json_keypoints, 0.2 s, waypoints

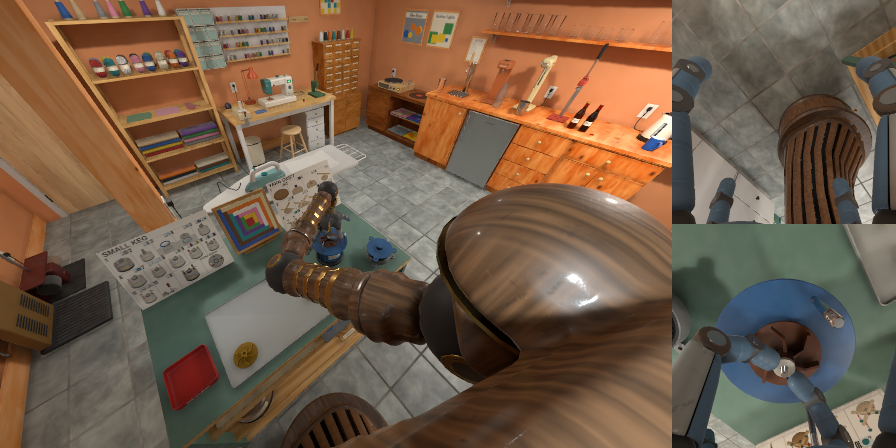R 701 -447 952, -1 0 -100, 98 21 -1, 20, tips 0 -20 163, 146 0 158, 0 20 163, -146 0 157. L 50 563 866, 0 0 -100, 97 23 0, 195, tips 0 110 179, 110 0 179, 0 -110 179, -110 0 179. Base. Head -36 46. Camera 99 -46 1791, 56 -41 -72, -59 -81 0
{"right": {"points": [702.1, -447.5, 1071.6, 681.7, -451.6, 951.7, 721.0, -443.3, 951.5], "thumb": [0.0, -19.7, 162.7], "index": [145.7, -0.3, 157.6], "middle": [0.1, 20.1, 163.1], "ring": [-146.0, 0.0, 157.3]}, "left": {"points": [49.2, 562.9, 986.4, 154.4, 587.5, 866.8, -55.4, 538.9, 866.1], "thumb": [0.0, 109.7, 178.8], "index": [109.8, 0.0, 178.8], "middle": [0.0, -109.7, 178.9], "ring": [-109.8, 0.0, 178.8]}, "base": [0.0, 0.0, 0.000], "head": [-0.629, 0.800]}

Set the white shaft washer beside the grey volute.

{"right": {"points": [702.1, -447.6, 1071.5, 690.5, -449.9, 951.6, 712.3, -445.2, 951.4], "thumb": [0.0, -16.7, 160.7], "index": [138.7, -0.3, 163.6], "middle": [0.1, 15.0, 159.5], "ring": [-138.4, 0.0, 163.4]}}
